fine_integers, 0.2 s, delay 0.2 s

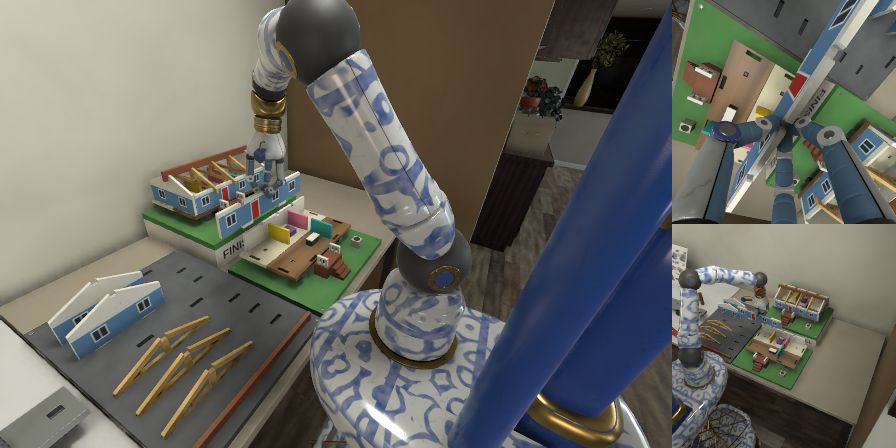R 492 -111 232, 4 9 -99, 100 0 5, 2, tips 0 -13 146, 4 4 146, -6 4 144. Base. Camera 27 415 558, 38 -77 -51, -88 -48 7
49192,-11060,23198,-21887,-22009,-1520,169,0,-1290,14566,416,440,14553,-622,434,14386,0,0,0

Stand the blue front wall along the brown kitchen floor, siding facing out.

42263,-18442,22918,-21599,-21853,-739,2644,0,1275,12895,-2415,-1388,11750,2052,-1152,11985,-5,-4,-1
